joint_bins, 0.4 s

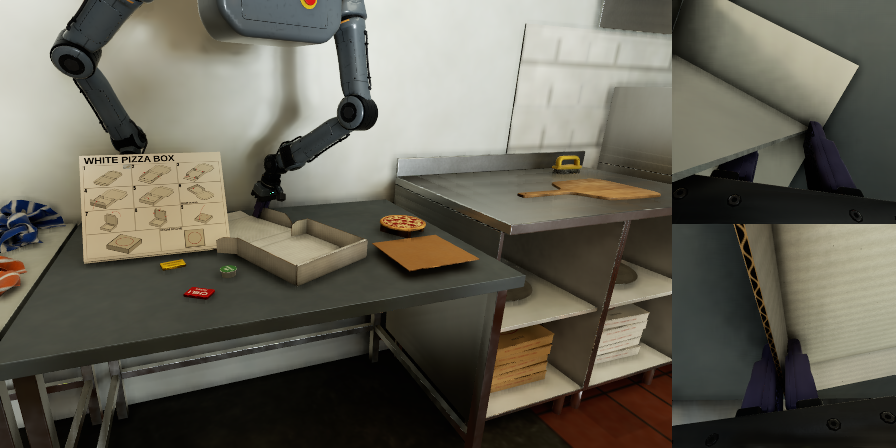R joints -20 2 -19 84 2 -40 3, 321 -104 20, 37 17 -91, -24 97 8, 10. L joints 53 31 -116 66 -57 -15 41, 322 341 33, -23 26 -94, 97 3 -23, 41. Torso joints 680. Base. Camera -1005 526 461, 76 -57 -31, -59 -81 2

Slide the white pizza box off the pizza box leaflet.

128 128 128 128 128 128 128 1 128 128 128 128 128 128 128 109 128 128 128 128
